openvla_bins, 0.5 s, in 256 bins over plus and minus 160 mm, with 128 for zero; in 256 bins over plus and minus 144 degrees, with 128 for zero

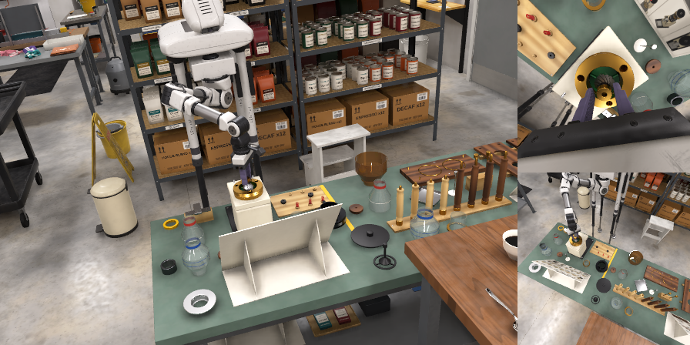R -47 25 1789, 12 86 49, -29 51 -81, 34. Base. Camera 1117, -12 -87 -48

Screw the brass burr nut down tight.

128 127 127 125 104 115 79 128 128 128
